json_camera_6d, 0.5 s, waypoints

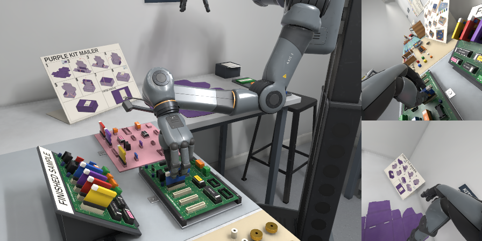R 64 -498 1378, 0 91 41, -96 -11 26, 96, tips 17 -13 122, 29 106 123, 6 107 125, -18 107 121. L -16 121 754, 3 95 32, -48 -26 84, 3, tips 17 -37 123, 24 -57 124, 6 -57 124, -14 -43 57. Base. Camera 1342, 0 -91 -41
{"right": {"position": [0.064, -0.498, 1.378], "rotation": [-0.280, 0.389, -0.878, -0.960, -0.115, 0.256], "gripper": 0.096, "thumb": [0.017, -0.013, 0.122], "index": [0.029, 0.106, 0.123], "middle": [0.006, 0.107, 0.125], "ring": [-0.018, 0.107, 0.121]}, "left": {"position": [-0.016, 0.121, 0.754], "rotation": [-0.877, 0.180, -0.446, -0.480, -0.263, 0.837], "gripper": 0.003, "thumb": [0.017, -0.037, 0.123], "index": [0.024, -0.057, 0.124], "middle": [0.006, -0.057, 0.124], "ring": [-0.014, -0.043, 0.057]}, "base": [0.000, 0.000, 0.000]}

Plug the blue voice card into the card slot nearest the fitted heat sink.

{"right": {"position": [0.063, -0.498, 1.378], "rotation": [-0.280, 0.389, -0.878, -0.960, -0.115, 0.255], "gripper": 0.096, "thumb": [0.017, -0.013, 0.122], "index": [0.029, 0.106, 0.124], "middle": [0.006, 0.107, 0.125], "ring": [-0.018, 0.107, 0.121]}, "left": {"position": [-0.017, 0.117, 0.752], "rotation": [-0.877, 0.180, -0.446, -0.480, -0.263, 0.837], "gripper": 0.010, "thumb": [0.017, -0.033, 0.123], "index": [0.025, -0.061, 0.124], "middle": [0.006, -0.059, 0.124], "ring": [-0.014, -0.042, 0.060]}, "base": [0.000, 0.000, 0.000]}
